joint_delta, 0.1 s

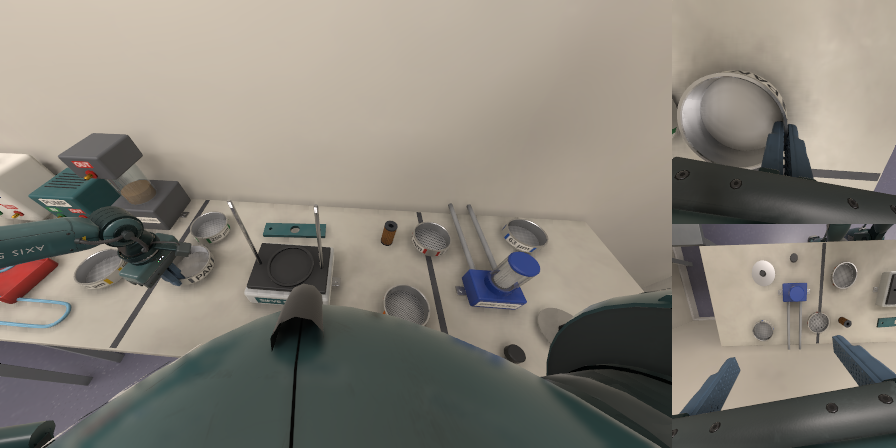R joints 153 -6 107 75 27 101 114, 322 -480 548, 0 0 -100, 0 100 0, 110. L joints 90 64 -122 100 -96 59 -71, 411 359 31, -1 0 -100, -95 33 1, 4. Torso joints 433. Base. Head -7 50. Camera 106 -9 557, 64 -8 -76, -12 -99 0

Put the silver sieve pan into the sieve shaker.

R501500500501500500499500 L522515507531500531512496 B500500500 E500500
